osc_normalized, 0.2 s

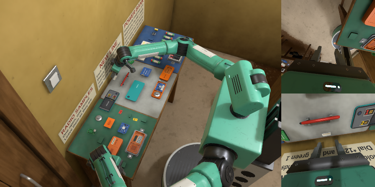R 756 -208 60, 37 1 -93, -2 100 0, 46. L 440 367 81, -38 4 -92, 0 -100 -4, 46. Base. Camera 232 625 1240, 22 -52 -82, -92 -39 0

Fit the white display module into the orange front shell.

[0.005, -0.011, -0.043, -0.001, 0.002, -0.014, 0.16, 0.000, 0.000, 0.000, 0.000, 0.000, 0.000, 0.16, 0.000, 0.000, 0.000]
